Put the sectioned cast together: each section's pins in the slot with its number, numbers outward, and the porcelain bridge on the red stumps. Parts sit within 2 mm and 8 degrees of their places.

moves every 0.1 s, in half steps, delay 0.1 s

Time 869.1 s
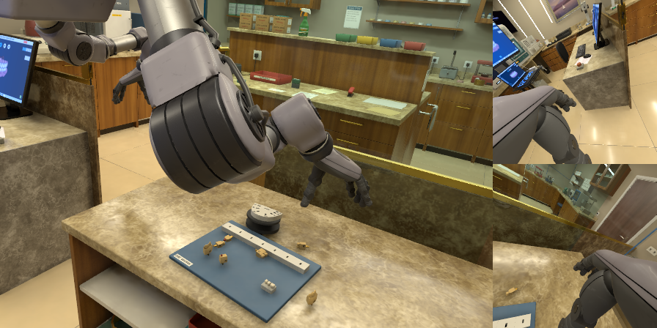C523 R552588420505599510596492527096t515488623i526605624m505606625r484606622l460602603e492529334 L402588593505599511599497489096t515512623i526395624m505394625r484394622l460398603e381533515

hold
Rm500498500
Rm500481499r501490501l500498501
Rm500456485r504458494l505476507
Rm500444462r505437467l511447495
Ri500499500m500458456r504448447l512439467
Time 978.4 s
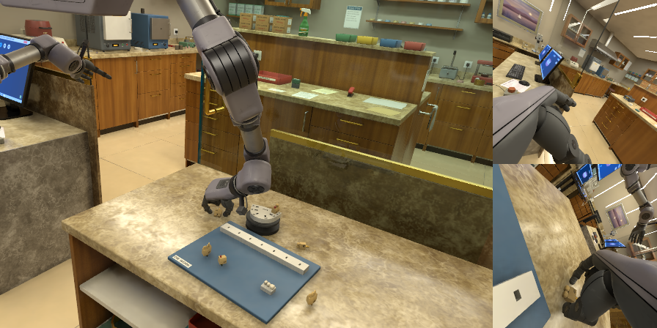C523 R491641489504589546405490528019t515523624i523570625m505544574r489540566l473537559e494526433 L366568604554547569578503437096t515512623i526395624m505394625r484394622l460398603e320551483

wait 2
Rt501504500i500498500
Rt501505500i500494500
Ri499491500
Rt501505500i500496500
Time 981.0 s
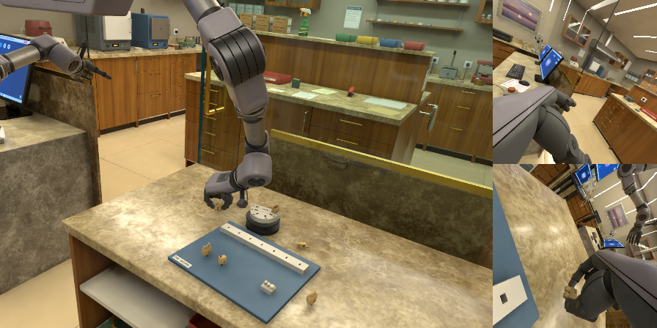C523 R491636488504589546405490528008t514530624i522561625m505545565r488542558l473539552e497521431 L366568604555547569577503437096t515512623i526395624m505394625r484394622l460398603e320551483

R500500500
R503500500499498498500
R504500499498494497500
R507500500494488495500
R510500500490482493500
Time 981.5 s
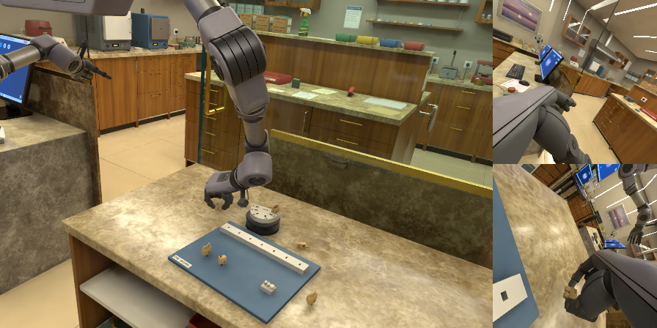C523 R491636488504589545404491526008t514530624i522561625m505545565r488542558l473539552e497521431 L366568604555547569577503437096t515512623i526395624m505394625r484394622l460398603e320551483

R513500500484478489500
R516500498482474486500
R517500499481472485500
R517500499481474485500
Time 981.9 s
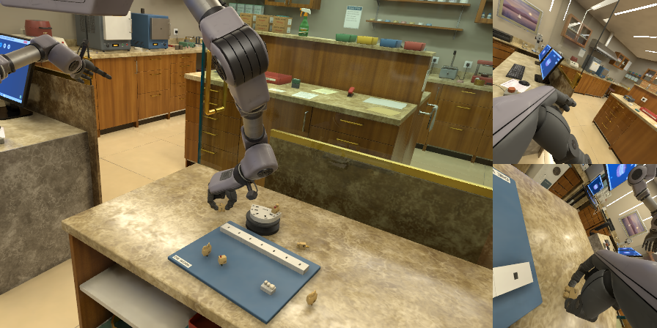C523 R494636488504593537401500512008t514530624i522561625m505545565r488542558l473539552e498521432 L366568604555547569578503437096t515512623i526395624m505394625r484394622l460398603e320551483

R514500499479474483500t501507498l500501500
R513500497478474481500t501506498
R513498500480476480500t501507498r500500499
R511496501479478479500t502508498i500492498m500500499l500500499
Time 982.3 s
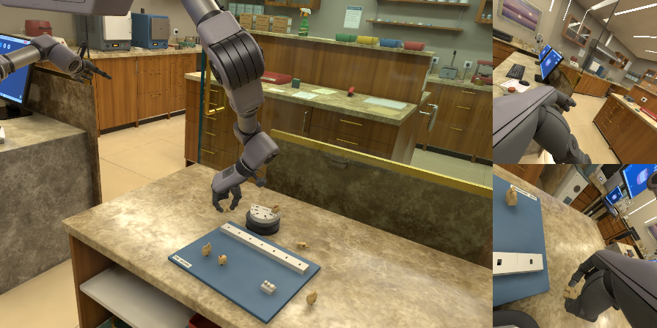C523 R497636487509597524401511492008t514530624i522561625m505545565r488542558l472540552e496524433 L366568604554547569578503437096t515512623i526395624m505394625r484394622l460398603e320551483

R512496499479478479500t502506499i500495499
R510498500479478479500t502507499i500494498
R509496498477478477500t502508498i500492497
R507496500477480477500t501510498i499490497r500501499
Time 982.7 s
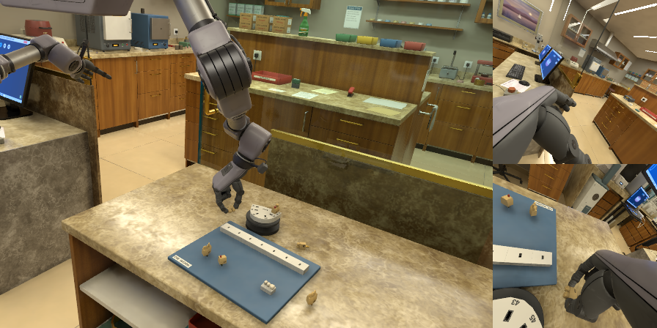C523 R500635486520597512406523473008t514530624i522561625m505545564r488542557l472540551e490530434 L366568604554547569578503437096t515512623i526395624m505394625r484394622l460398603e320551483

R507494500479482479500t502512497i499489496m500500499
R508494501481482479500t502513496i499488495
R507494500481482479500t503514496i499486495
R504494499479484479500
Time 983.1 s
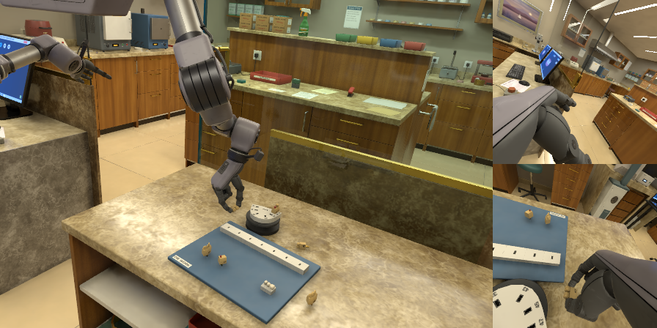C523 R502634486534594501415531457007t514531624i522561625m505545563r488543556l472540551e480538437 L366568604554547569578503437096t515512623i526395624m505394625r484394622l460398603e320551483

R506492501479486479500
R506490501479486479500
R506490498477484477500
R506490501477484477500
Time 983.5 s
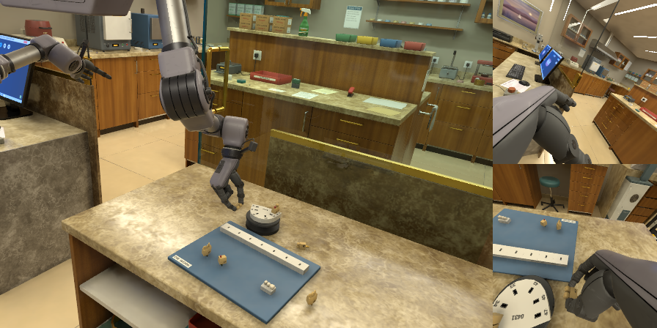C523 R504632485548588492426535443007t514531624i522560625m505545563r488543556l472540551e470545442 L366568604554547569578503437096t515512623i526395624m505394625r484394622l460398603e320551483

R504492502476486478500
R504490502476486478500
R504490502476486478500
R506490501476484478500
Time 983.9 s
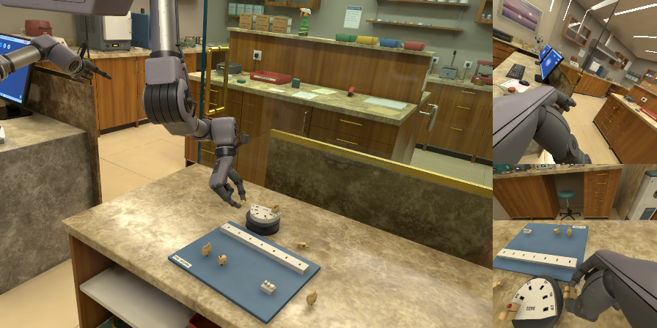C523 R506629485562577484438535430007t514531624i522560625m505545563r488543556l472540551e459551450 L366568604554547569578503437096t515512623i526395624m505394625r484394622l460398603e320551483

R507490502476484478500
R507490502477486477500
R507490502476486475500
R508490501475484477500t503509498i499491497
